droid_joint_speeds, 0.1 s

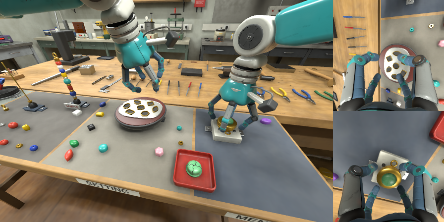R joints 82 11 -90 58 91 -72 -17, 491 4 40, -1 1 -100, 17 99 0, 65, tips 0 -39 123, 39 0 123, 0 39 123, -40 0 123. L joints 52 60 -55 127 -127 84 -46, 439 231 140, 42 -4 -91, -45 -88 -17, 56, tips 0 35 123, 35 0 123, 0 -35 123, -35 0 123. Torso joints 530. Base. Head 26 35. Camera 155 38 280, 73 35 -58, 44 -90 0

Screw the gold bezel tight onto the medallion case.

[-0.07, 0.04, 0.14, 0.06, -0.06, -0.05, -2.15, 0.48, 0.000, 0.000, 0.000, 0.000, 0.000, 0.000, 0.000, 0.000, 0.000, 0.000, 0.000, 0.000, 0.01, -0.01, 0.00, 0.00, 0.00, 0.01, 0.00, 0.55, 0.000, 0.000, 0.000, 0.000, 0.000, 0.000, 0.000, 0.000, 0.000, 0.000, 0.000, 0.000, -0.001, 0.000, 0.000, 0.00, 0.00, 0.00]
